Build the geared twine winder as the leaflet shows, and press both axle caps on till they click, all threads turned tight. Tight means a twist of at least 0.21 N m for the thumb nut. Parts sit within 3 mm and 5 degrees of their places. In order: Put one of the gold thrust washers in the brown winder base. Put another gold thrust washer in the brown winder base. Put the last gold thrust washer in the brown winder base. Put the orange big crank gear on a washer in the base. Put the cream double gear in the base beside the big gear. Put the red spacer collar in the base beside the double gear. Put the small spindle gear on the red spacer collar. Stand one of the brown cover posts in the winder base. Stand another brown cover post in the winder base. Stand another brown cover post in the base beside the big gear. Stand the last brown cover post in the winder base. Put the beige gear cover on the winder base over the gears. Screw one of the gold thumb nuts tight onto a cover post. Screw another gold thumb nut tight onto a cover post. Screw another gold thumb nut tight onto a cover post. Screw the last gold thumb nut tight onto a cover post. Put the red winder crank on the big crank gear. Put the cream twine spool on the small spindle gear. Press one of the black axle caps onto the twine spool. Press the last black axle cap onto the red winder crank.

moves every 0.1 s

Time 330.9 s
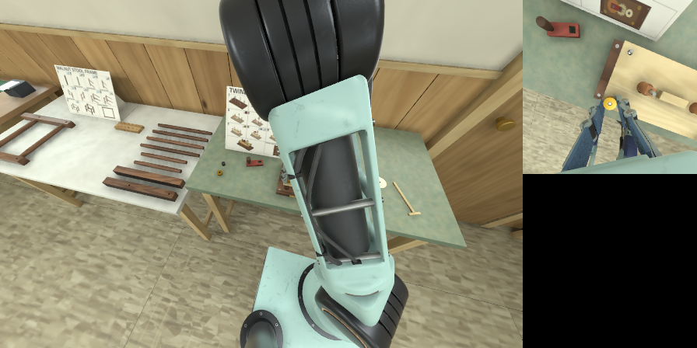C555 R526647347499600501596501529027e503515289

R500500500500533499500
hold
R500500500500503500500
hold
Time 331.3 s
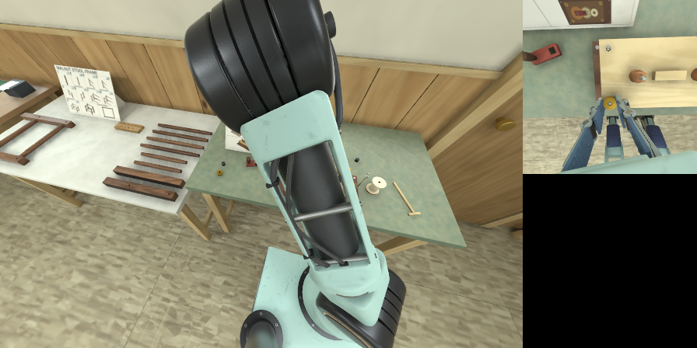C555 R526647348500600501600500500026e499517289

R500500500500501500511
hold
hold
hold
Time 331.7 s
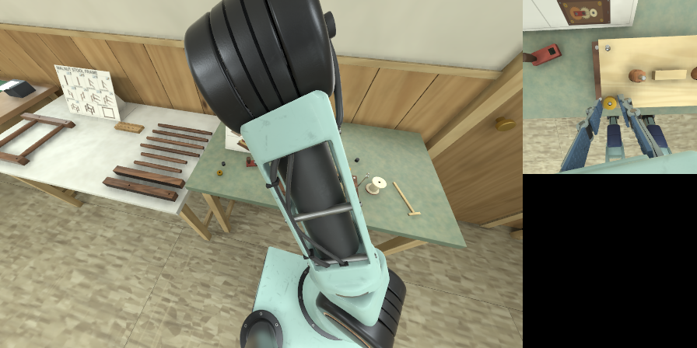C555 R526647348500600501600500500037e499517289

R500499500
R500493500
R500487500
R498482500
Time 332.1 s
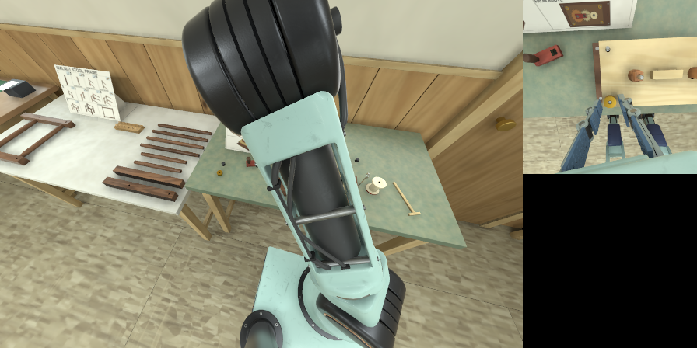C555 R526644347500600502600500499037e499516287

R496480501500498500512
R489485503499487500500
R481492506499474500500
R472498508500462500500
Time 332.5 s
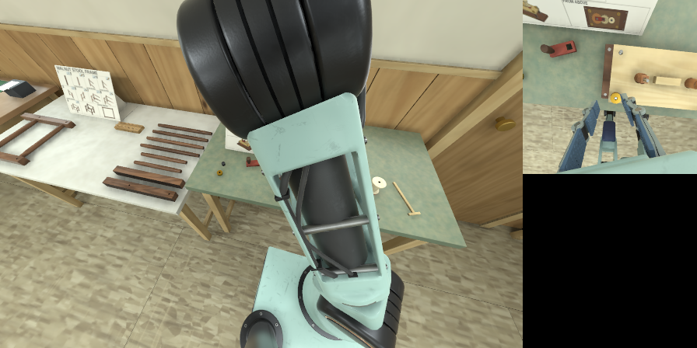C555 R521637349499600501598501520049e501513283

R467501509500454500500
R465502510500451500500
R465504510500452500500
R465506510500452501500
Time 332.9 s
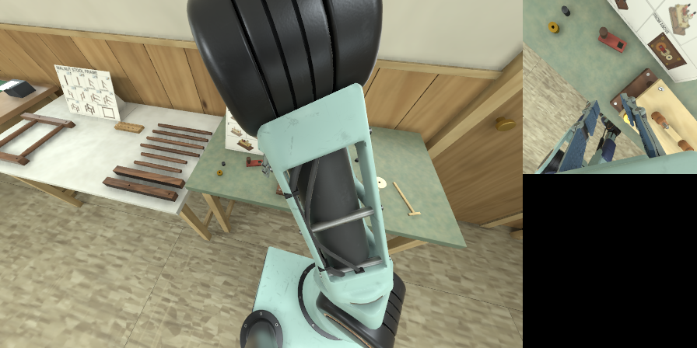C555 R506638353499600500560500580049e501514284

R466506510500451501500
R465506510500450500500
R465507510500451500500e493510511
R465509510500451501500e493511513
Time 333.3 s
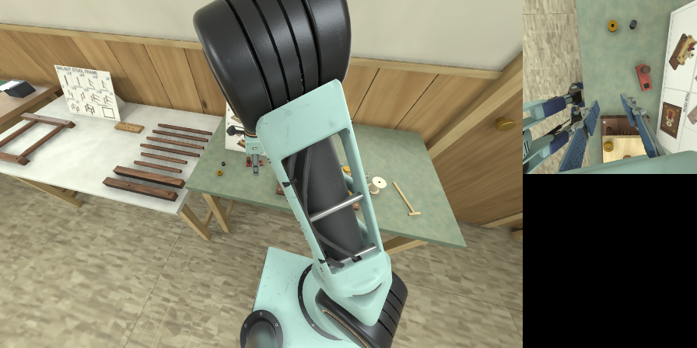C555 R491641358500600499489501599049e500517290

R466509510500451501500
R466509510500451501500
R466509509500452501500
R466510510500451501500
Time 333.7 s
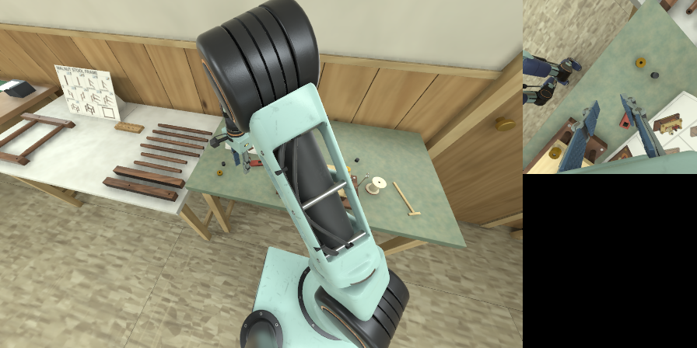C555 R475645362500600498424501565049e497523296

R467511510500450501500
R467512510500450500500
R467512509501452500500
R469513509500454501500
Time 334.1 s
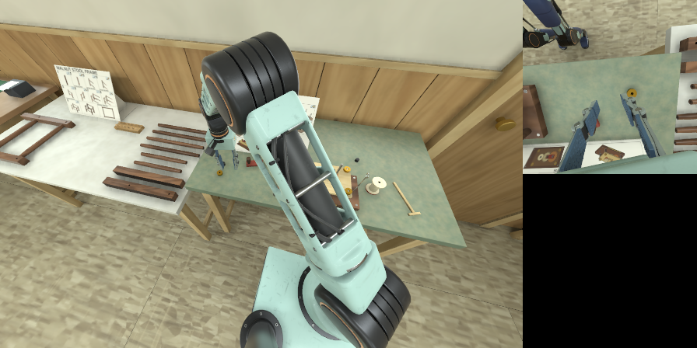C555 R461650366502600499400502496049e495531303

R472514508500457501500
R477514507500467501500
R480513505500477501500
R487512504501488501500
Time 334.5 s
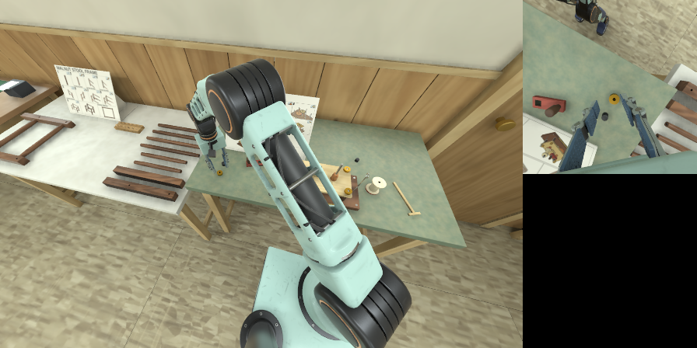C555 R450656369502600499416501447049e492539310

R494510502
R497505501
hold
hold
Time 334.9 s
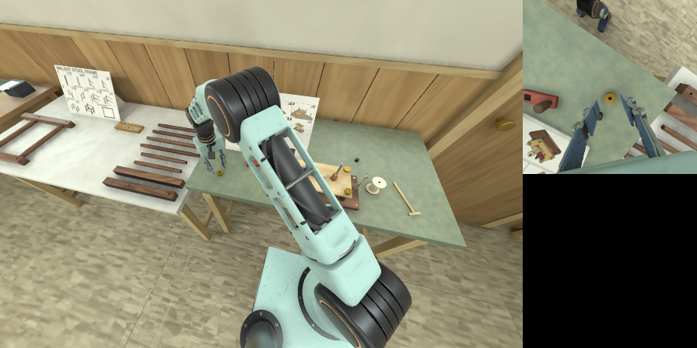C555 R448659370501600500417501444049e491541311

hold
R500504500
R500509500500501501500
R499514500
R499517500
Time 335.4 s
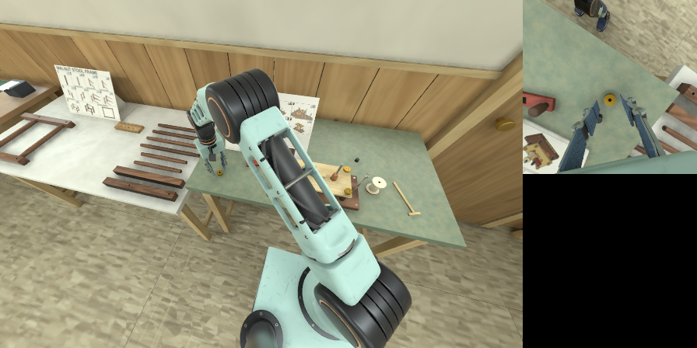C555 R448663370500600500417500445049e491543312

R500514500
R500508500
R500504500
hold
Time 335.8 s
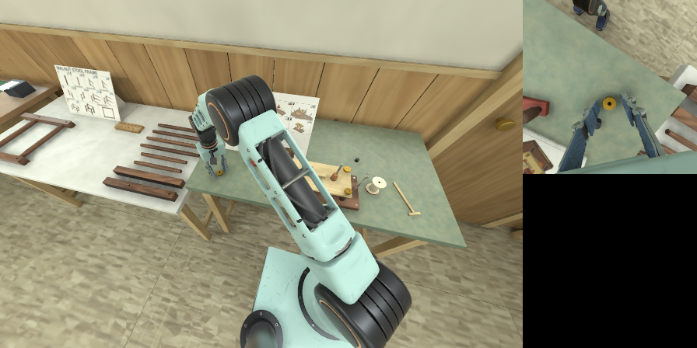C555 R448667370500600500417500445049e490545313

hold
R500500500500500501460
R500500500500500501460
R501500500500500500460
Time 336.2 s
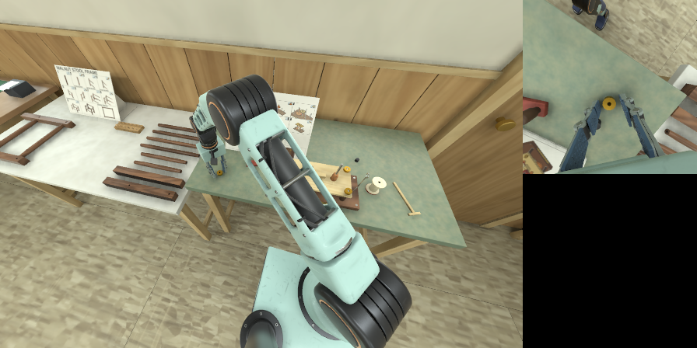C555 R448667370499600500417499445038e490545313

R500500500500500500462
R500500500
hold
hold
hold
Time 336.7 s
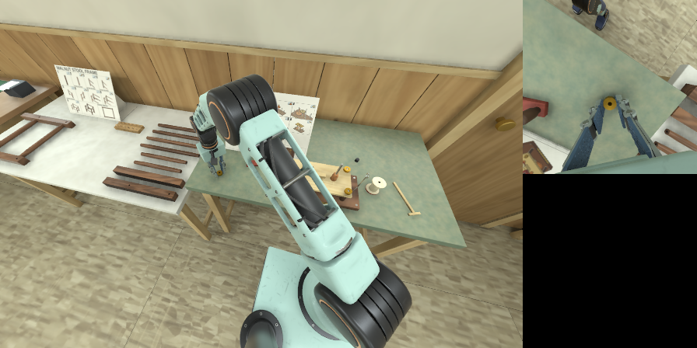C555 R448667370499600500417499445026e491545313

R501493500
R503485501500498499500
R513478501500486500500
R525475501500473500500e521477498
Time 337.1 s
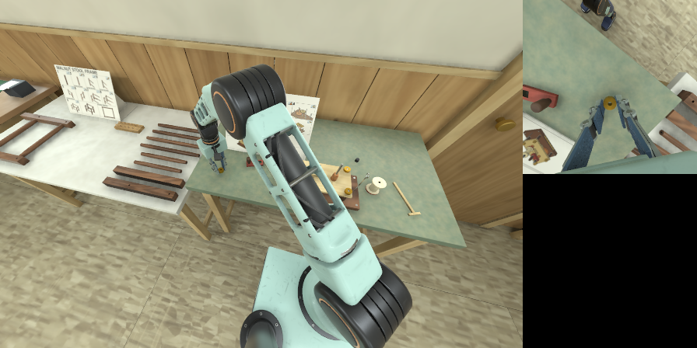C555 R452660370499600500426500433026e494541312

R534474502499464500500e528476499
R540477502499460499500
R543481502499459499500
R544482502499458500500
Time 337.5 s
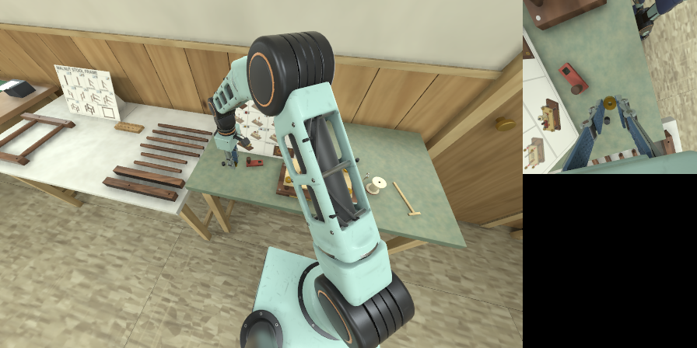C555 R469651371500600500477500403026e507530311

R543483502499459500500
R544485502500459500500
R544486502500459500500
R544487502499459499500
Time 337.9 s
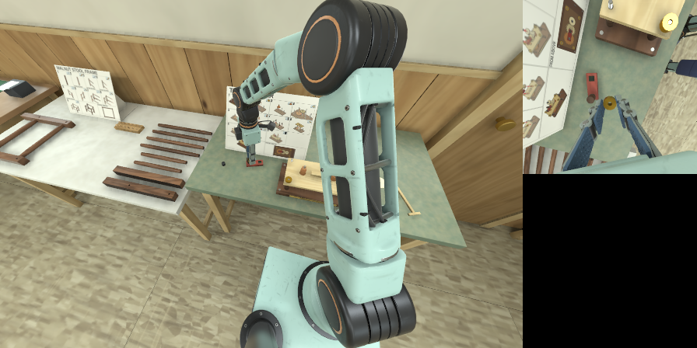C555 R489644372499600500539500408026e524523311

R545488502499459499500
R546488503500458500500
R547489502500457500500
R546491502499458500500
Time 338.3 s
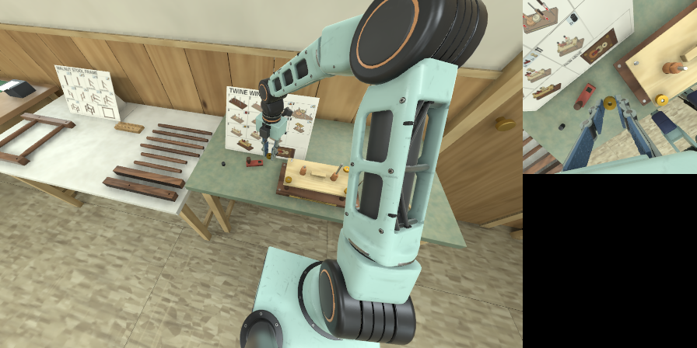C555 R509639373500600500586500449026e539520308

R546493503499459500500
R545495502500460500500
R539498501500467500500
R533501502500477499500
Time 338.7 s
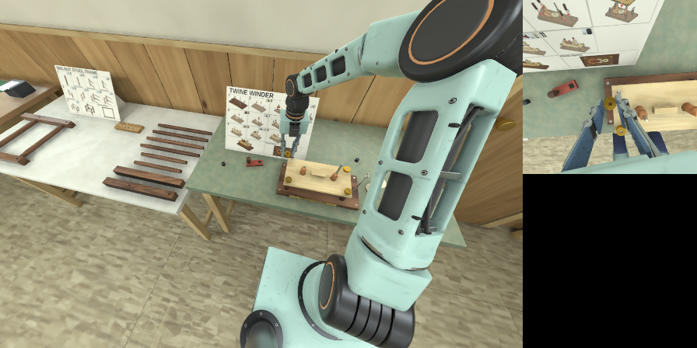C555 R527637374500600500600500501026e553519305

R521506502500488499500
R510507501
R504505500
R502503500500500500500
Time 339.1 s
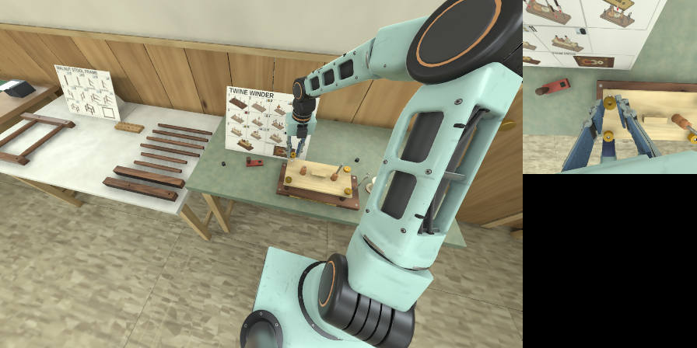C555 R532640374500600500600500507026e557520306

R500502500
R500501500
hold
hold
R500502500
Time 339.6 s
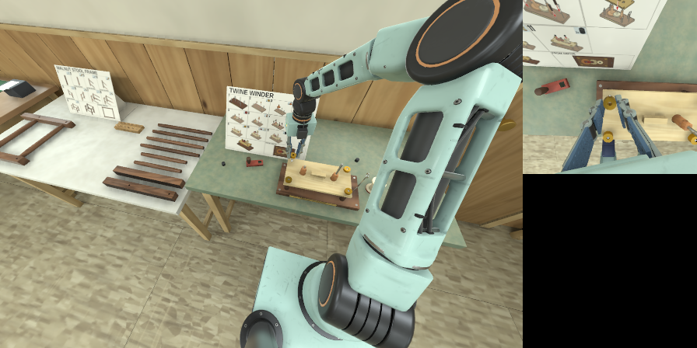C555 R532640374500600500600500507026e557520306

R500505501
R500507501501499501500
R500507500
R500507499
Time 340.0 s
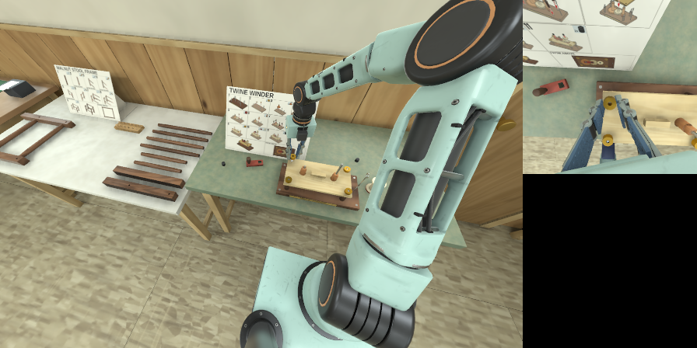C555 R532643374499600501600501508026e558521307

R499508500
R500507500
R500506500e496502503
hold
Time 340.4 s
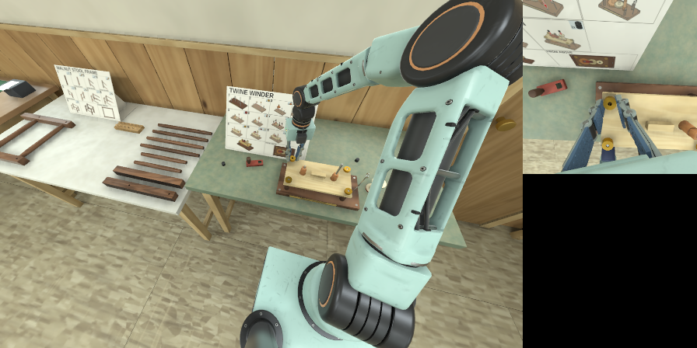C555 R532646374499600501600501508027e557522308

hold
R500501501500524500500
R500501501500548500500
R500501500500557500500
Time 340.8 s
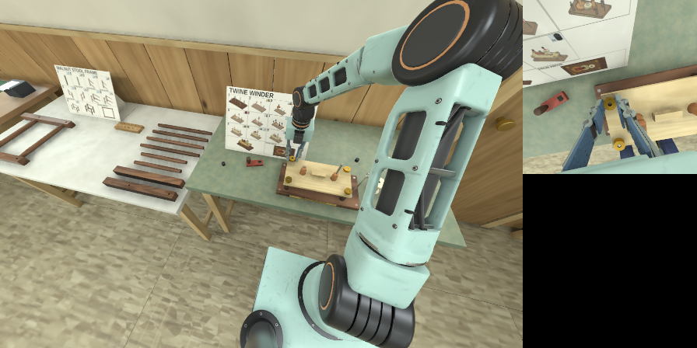C555 R532646374499600501596501473025e554521308

R500501500500556500490
R500501500500558499500
R500501500500558499500
R500501500500557500500
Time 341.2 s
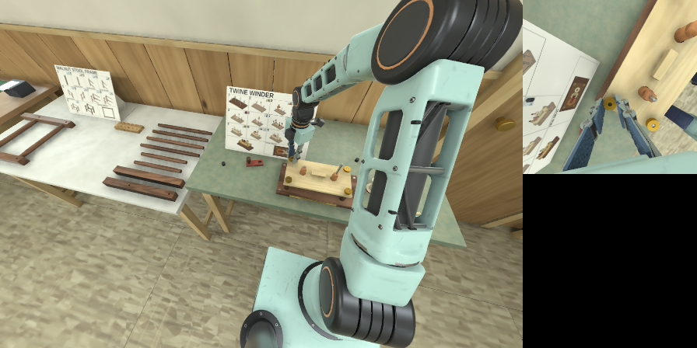C555 R532646374500600501541501409025e546520308

R500501500500557500500
R500501500500557499500
R499501500500557499500
R500501500500556500500e479500500
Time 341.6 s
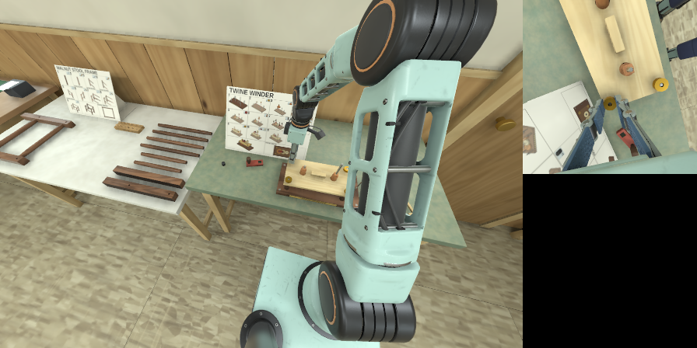C555 R532646374501600500457500410025e538519308

R500501500500557500500
R500501500500557499500
R500501500500556499500
R500501500500556499500
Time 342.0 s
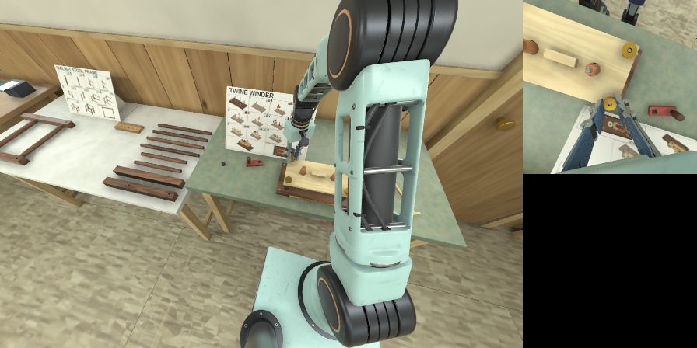C555 R532646374500600499403500474025e530520308

R500501500500557500500
R500501500500558500500
R500501500500557499500
R500501500500556499500
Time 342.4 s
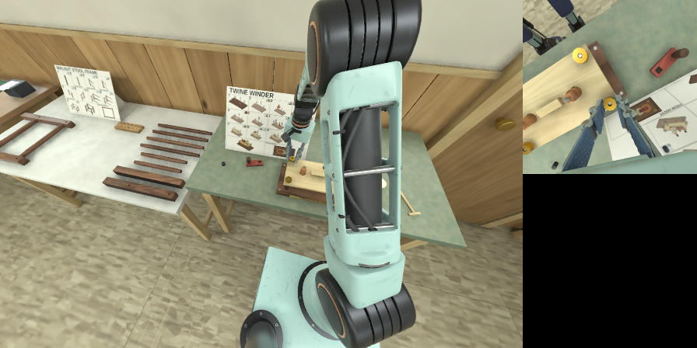C555 R532646374500600499418500557025e523521307

R500501500500557500500
R500501500500556500500
R500501500499557500500e479507500
R500501500499558500500
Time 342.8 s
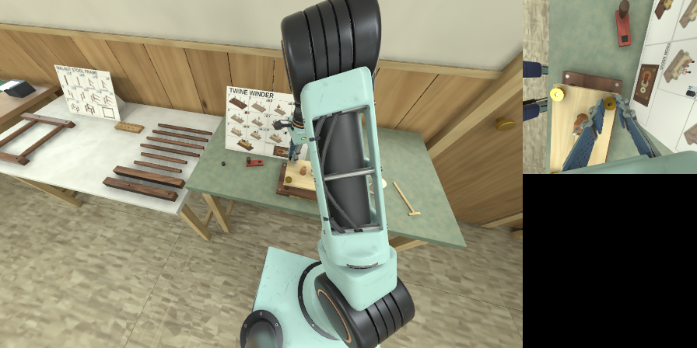C555 R532646374498600500490500600025e515523307

R500501500500557499500
R500501500500557499500
R500501500499557500500
R500501500500557500500
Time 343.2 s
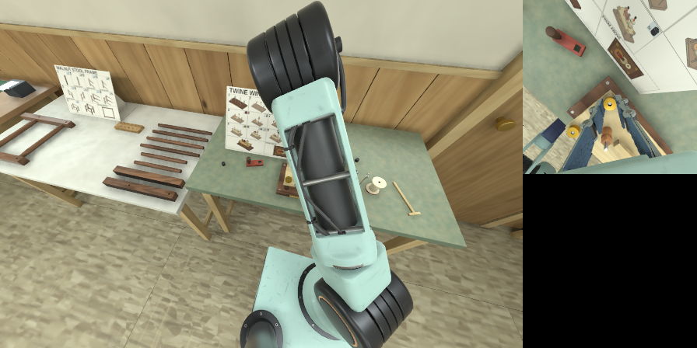C555 R532646374498600501570501572025e507526307

R500501500500557499500
R500501500499557500500
R500501500500554500500e478514500
R500501500500542500500
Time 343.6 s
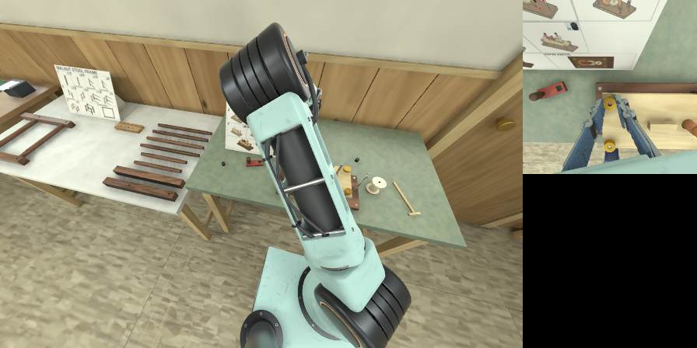C555 R532647374499600502600501494025e498531307

R500501500500530500500
R500501500500525500500
R500501499499523500500e483515501
R500501499499520500500e466534502
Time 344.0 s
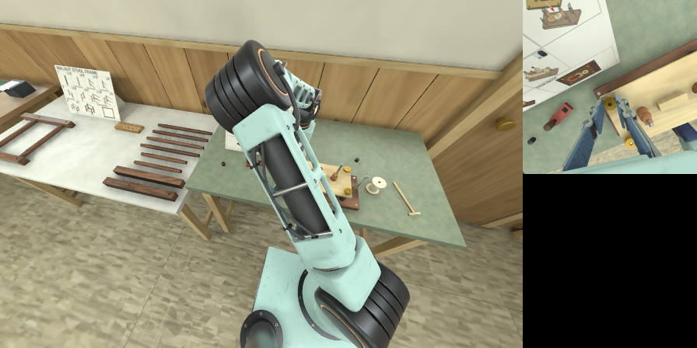C555 R532647374499600501589501455025e493535307

R500501500500512499500e471531501
R500501500500504499500
hold
hold
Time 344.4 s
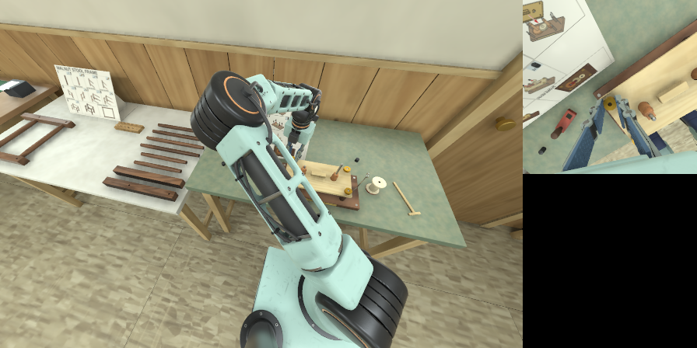C555 R532647374500600502583501445025e486543307

R500501500500496500512
R500501500500490500500
R500500500500471500500
R500499500500452500500e511488500
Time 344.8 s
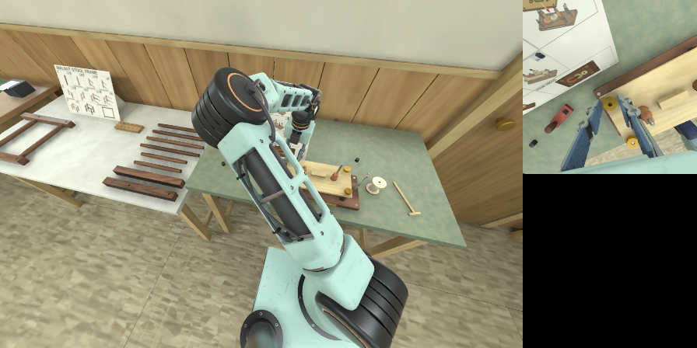C555 R532647374500600502593501463037e488541307

R500500500500443500500
R499500500500442500500
R500499500500441500500
R500499500500442500500
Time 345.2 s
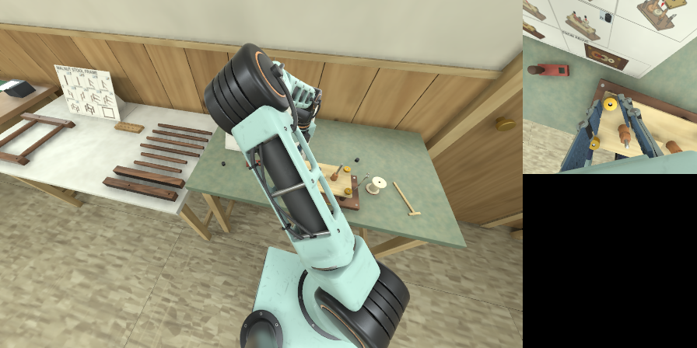C555 R532647374499600501588501548037e495534307

R500500500500442500500e516488500
R500500500500442500500
R500500500500442500500
R500500500500441500500
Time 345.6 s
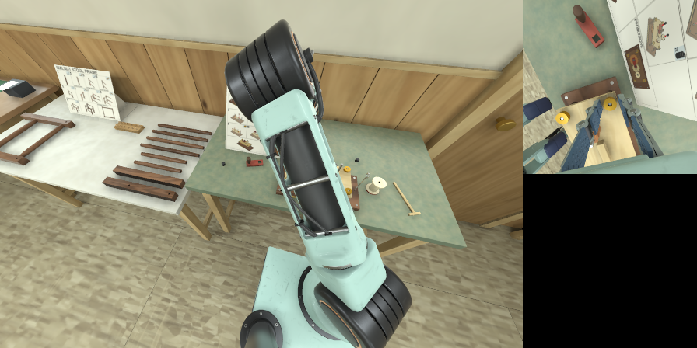C555 R532647374499600500518500598037e503529307

R500500499500442500500
R500500500500442500500e517492500
R500500500500442500500
R499500500499442500500
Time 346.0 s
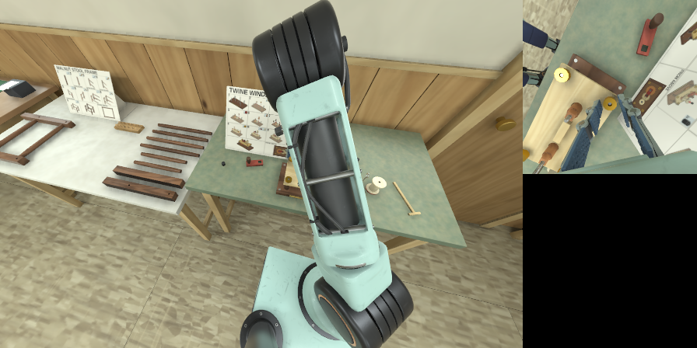C555 R532647374500600499435500576037e511525307

R500499500499442500500
R500500500500441501500
R500500500500442501500e516494500
R501500500500442500500
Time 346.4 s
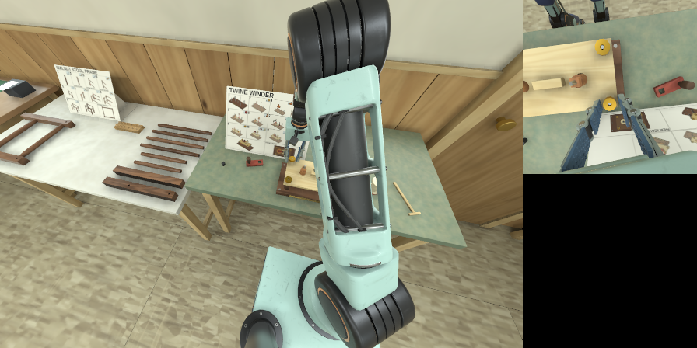C555 R532647374500600499400500498037e519522308

R500500500500442500500
R500500499500442500500
R500500500500441500500
R500499500500442500500
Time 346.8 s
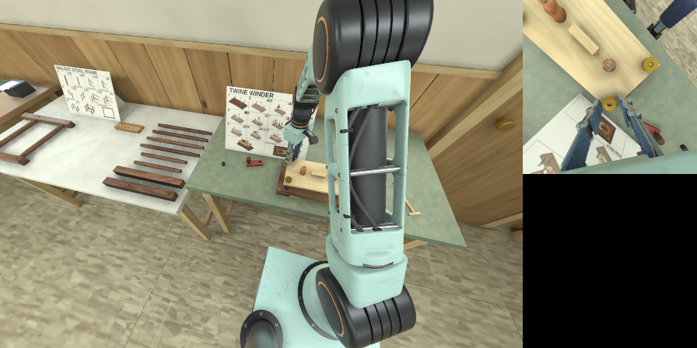C555 R532647374501600500439501420037e527520307

R500499500499443500500e516498500
R500500500499443500500
R500501501500441501500
R501500500500442501500
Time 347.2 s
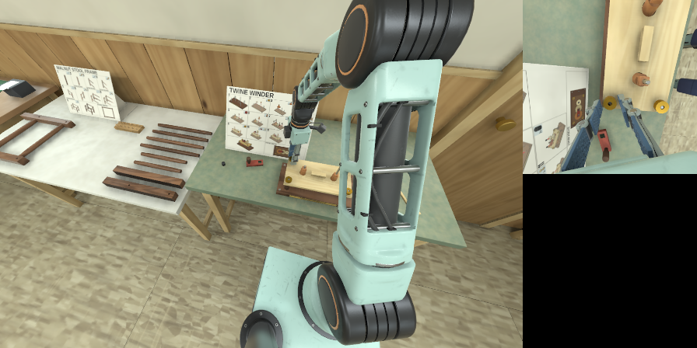C555 R532647374501600500523500403037e535519307

R500500500500442500500e516500500
R499500500500446500478
R499500500500465500500
R501500500500486500500
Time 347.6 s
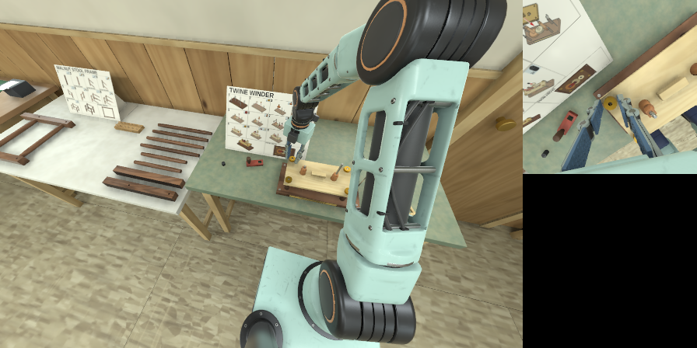C555 R532646374500600501582500443029e541519307

hold
hold
hold
hold
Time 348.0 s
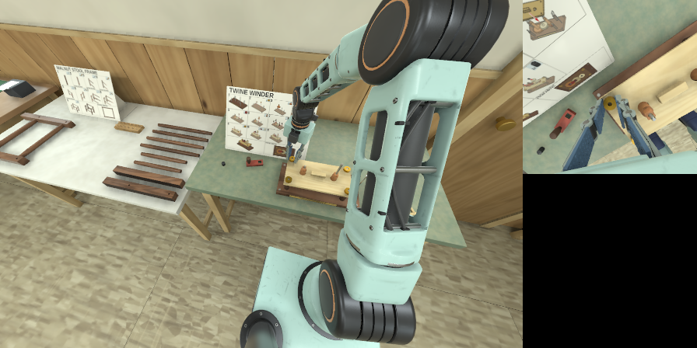C555 R532646374500600501584500446025e542519307

R500500500500525500500
R500500500500550500500
R500500500500558500500e479499500
R500500500500559500500
